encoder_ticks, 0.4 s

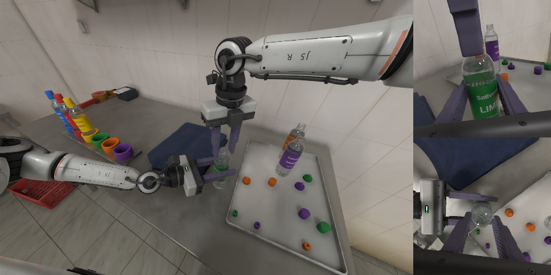R joints 116 1 -107 75 -60 82 34, 461 41 194, 0 0 -100, 55 -84 0, 43. L joints 72 55 -111 120 -64 -22 -49, 474 22 110, 56 -81 -17, -82 -57 0, 51. Torso joints 346. Base. Head 14 40. Camera 153 20 504, 74 18 -64, 24 -97 0
3370,2065,830,2902,1363,2985,2439,43,2872,2672,789,3413,1316,1795,1492,51,346,0,0,2048,2204,2504

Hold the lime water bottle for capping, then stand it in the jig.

3392,2074,847,2897,1377,3015,2427,43,2872,2672,788,3413,1317,1795,1491,49,346,0,0,2048,2206,2504
